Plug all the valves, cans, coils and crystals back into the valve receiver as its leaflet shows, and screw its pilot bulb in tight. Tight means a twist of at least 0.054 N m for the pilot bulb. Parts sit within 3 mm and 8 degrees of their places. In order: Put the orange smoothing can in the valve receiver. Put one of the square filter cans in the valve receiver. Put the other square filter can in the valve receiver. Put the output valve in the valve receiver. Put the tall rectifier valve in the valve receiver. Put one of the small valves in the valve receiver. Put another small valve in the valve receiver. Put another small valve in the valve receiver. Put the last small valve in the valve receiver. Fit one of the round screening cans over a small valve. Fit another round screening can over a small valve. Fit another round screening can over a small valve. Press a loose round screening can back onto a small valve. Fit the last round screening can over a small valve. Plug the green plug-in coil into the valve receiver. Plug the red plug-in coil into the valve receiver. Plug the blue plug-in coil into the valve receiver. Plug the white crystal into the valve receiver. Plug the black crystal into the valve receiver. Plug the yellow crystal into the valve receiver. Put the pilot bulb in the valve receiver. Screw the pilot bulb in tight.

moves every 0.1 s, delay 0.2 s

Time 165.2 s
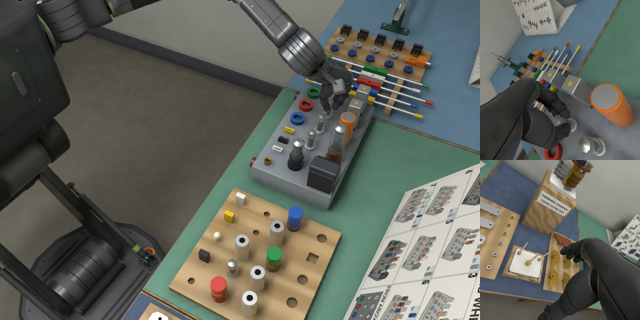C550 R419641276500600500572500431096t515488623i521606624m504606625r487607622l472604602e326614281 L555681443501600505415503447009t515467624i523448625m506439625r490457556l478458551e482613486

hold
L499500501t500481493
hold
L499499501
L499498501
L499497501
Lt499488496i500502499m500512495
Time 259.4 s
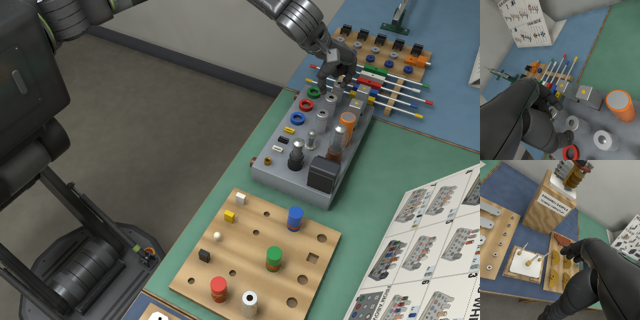C550 R419641276500600500572500431096t515488623i521606624m504606625r487607622l472604602e326614281 L554670445500600500409500459023t515479625i515427625m507456574r490460566l478461559e479615494

L500516499
L500515499
L500513499
L500510500
hold
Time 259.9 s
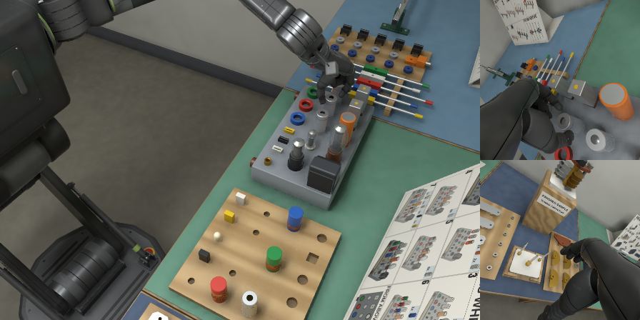C550 R419641276500600500572500431096t515488623i521606624m504606625r487607622l472604602e326614281 L554677444500600500409500460023t515479625i515427625m507456574r490460566l478461559e479617493

L499501500
L499499500
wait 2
Lt500494500i500505500
L498499501
Lt500494500i500505500
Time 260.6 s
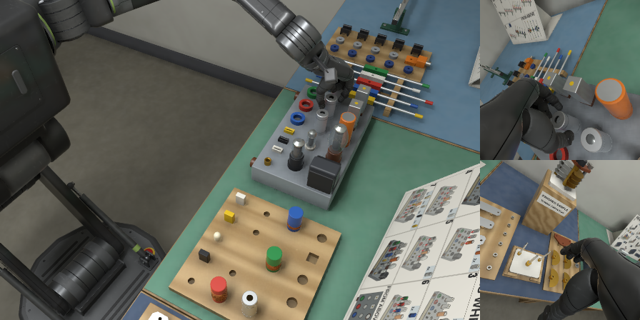C550 R419641276500600500572500431096t515488623i521606624m504606625r487607622l472604602e326614281 L554679444500600500409500460022t515478625i515428625m507456574r490460566l478461559e480618493

Lt500495500i500505500
Lt500495500i500505500
Lt500495500i500506500
Lt500495499i501505499
Lt501487496i502513496m500500498r500500498l501500498
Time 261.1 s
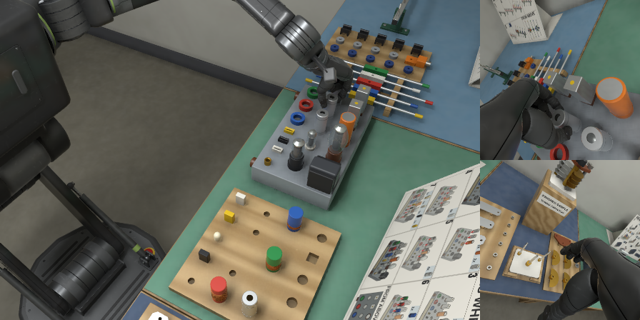C550 R419641276500600500572500431096t515488623i521606624m504606625r487607622l472604602e326614281 L554679445500600500409500459012t515472625i515434626m507456574r490460566l478461559e479618493

Lt502478492i503521492m500500497r500500497
Lt502477492i503522492l501500497
Lt502476491i504522492m500500497r500500497
Lm500500497r500500497l500500498
Lm500500497l500500498
